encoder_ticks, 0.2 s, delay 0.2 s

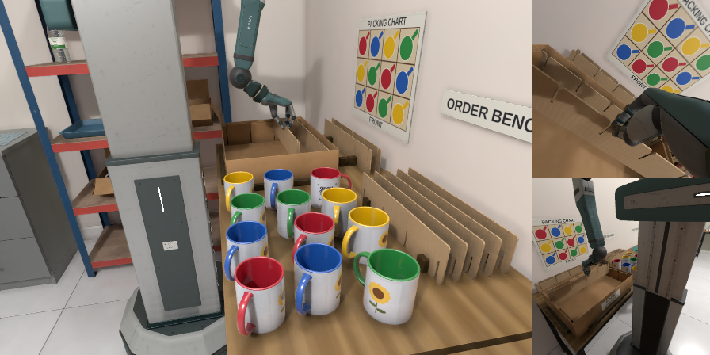R joints 94 83 111 -61 3, 44 -443 136, 2 -18 -98, -12 -98 18, 0, tips 13 41 123, 21 52 126, 1 54 124. Torso joints 963. Base. Camera -1077 -191 442, 90 -14 -41, -17 -98 -5
3120,2988,3312,1353,2083,0,13,41,123,21,52,126,1,54,124,963,0,0,2048

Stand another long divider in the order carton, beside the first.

3121,3065,3231,1356,2083,0,20,75,104,18,27,113,5,41,117,963,0,0,2048
